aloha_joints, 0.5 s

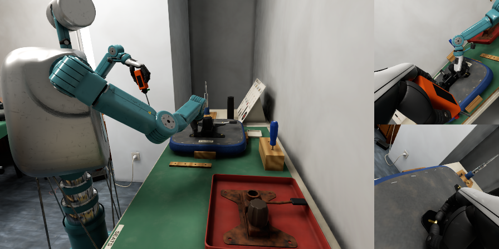R joints 55 11 -44 68 55 -66 -32, 577 -35 73, 3 -1 -100, 44 90 0, 1, tips 17 35 106, 18 58 107, 7 43 69. L joints 40 61 -1 131 88 -83 4, 416 252 347, 15 -15 -98, -69 69 -21, 36, tips 15 -22 124, 21 -72 126, 5 -73 125. Torso joints 300. Base. Camera 44 -945 492, 45 83 -32, 87 -49 -5
[0.694, 1.068, -0.013, 2.279, 1.540, -1.440, 0.070, 0.38, 0.015, -0.022, 0.124, 0.021, -0.072, 0.126, 0.005, -0.073, 0.125, 0.952, 0.192, -0.776, 1.191, 0.956, -1.146, -0.555, 0.01, 0.017, 0.035, 0.106, 0.018, 0.058, 0.107, 0.007, 0.043, 0.069, 0.300, 0.000, 0.000, 0.000]

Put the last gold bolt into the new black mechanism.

[0.698, 1.069, -0.013, 2.279, 1.542, -1.441, 0.072, 0.22, 0.020, -0.052, 0.114, 0.019, -0.048, 0.118, 0.005, -0.066, 0.123, 0.929, 0.213, -0.800, 1.272, 0.877, -1.119, -0.516, 0.00, 0.017, 0.037, 0.106, 0.018, 0.056, 0.106, 0.007, 0.043, 0.068, 0.300, 0.000, 0.000, 0.000]
